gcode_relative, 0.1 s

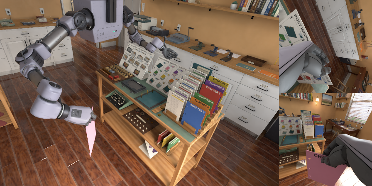R 419 -481 307, -18 49 -85, 81 57 15, 0, tips 15 42 125, 21 53 126, 5 53 125, -12 43 55, -28 40 51. L 404 511 354, 94 29 -18, 33 -58 75, 13, tips 15 -33 125, 22 -61 126, 5 -61 125, -11 -40 66, -27 -38 60. Base. Camera 919 -837 867, -45 70 -56, 81 59 8

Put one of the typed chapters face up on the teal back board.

T2 G91 G1 X0.0 Y0.0 Z0.0 A0.0 B0.0 C0.0 S12.6
M100 (base) -11.5 -4.8 -3.3
